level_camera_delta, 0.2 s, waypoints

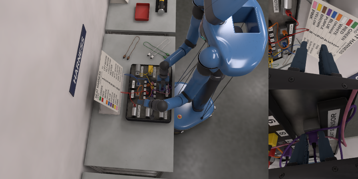R 148 1853 814, -5 87 -49, 100 1 -8, 24. L -24 1634 620, -61 68 40, -76 -65 -6, 28. Base. Camera 1986, -4 91 40, 100 4 0

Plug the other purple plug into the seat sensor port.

R501500501500500500501 L500500500 B500500500
